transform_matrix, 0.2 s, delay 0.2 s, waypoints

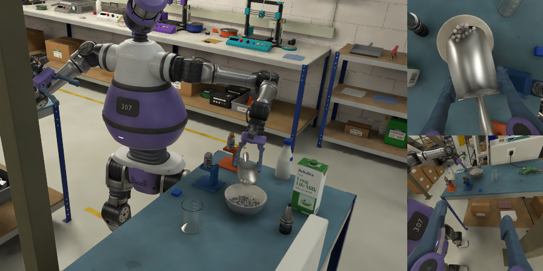R 449 -89 1217, -4 91 -41, 90 -15 -42, 100. L 349 617 1026, 46 -1 -89, 30 -94 16, 72. Camera 1609 898 1762, -85 -31 -44, -37 93 5
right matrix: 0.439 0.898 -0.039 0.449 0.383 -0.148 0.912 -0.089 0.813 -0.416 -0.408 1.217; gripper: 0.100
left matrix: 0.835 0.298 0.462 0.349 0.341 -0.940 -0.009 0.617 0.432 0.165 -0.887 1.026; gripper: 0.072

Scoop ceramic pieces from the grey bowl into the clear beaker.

right matrix: 0.439 0.898 -0.039 0.449 0.383 -0.148 0.912 -0.089 0.813 -0.415 -0.408 1.216
left matrix: 0.839 0.299 0.454 0.368 0.341 -0.940 -0.011 0.602 0.424 0.164 -0.891 1.043; gripper: 0.062
